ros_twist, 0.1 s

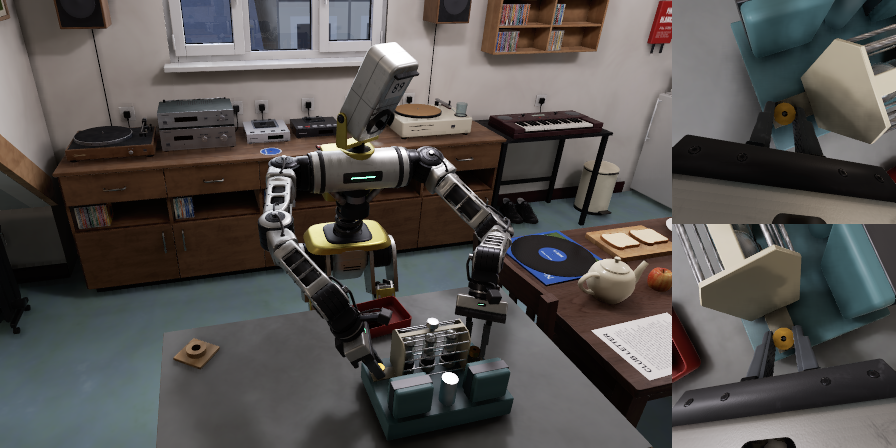R 636 -99 77, 8 50 -86, 99 -16 0, 24. L 624 136 75, 44 -24 -86, -49 -87 0, 24. Base. Camera 1403 -371 856, -86 20 -47, 21 98 1

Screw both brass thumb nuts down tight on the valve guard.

right_twist: {linear: {x: -0.014, y: -0.001, z: 0.001}, angular: {x: 0.04, y: 0.03, z: -1.15}}
right_gripper: {position: 0.000}
left_twist: {linear: {x: 0.004, y: 0.000, z: -0.003}, angular: {x: -0.03, y: 0.06, z: -1.06}}
left_gripper: {position: 0.000}
cmd_vel: {linear: {x: 0.000, y: 0.000}, angular: {z: 0.00}}
